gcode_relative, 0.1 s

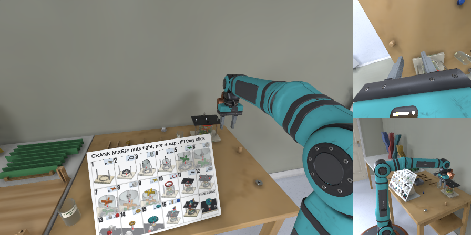R 653 43 969, 0 0 -100, -18 98 0, 46. Base. Camera -66 252 1393, 88 6 -47, 7 -100 -1

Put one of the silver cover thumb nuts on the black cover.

G91 G1 X-20.0 Y-10.4 Z-7.7
